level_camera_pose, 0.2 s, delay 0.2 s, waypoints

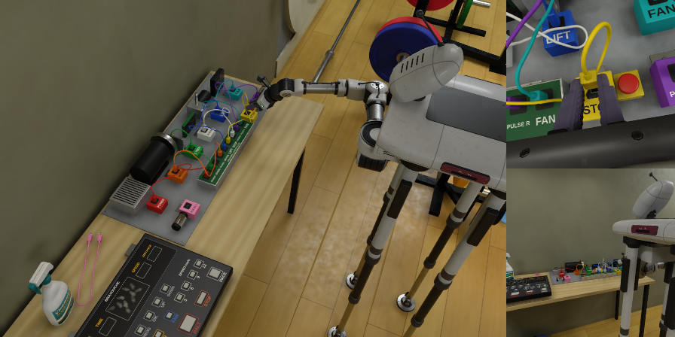R 49 1477 1673, -65 71 27, 39 0 92, 17. Base. Camera 2415, 3 75 66, 100 -4 0
R512869668435571527539500592017 B500500500

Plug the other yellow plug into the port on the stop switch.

R512872668435571527539500592000 B500501500
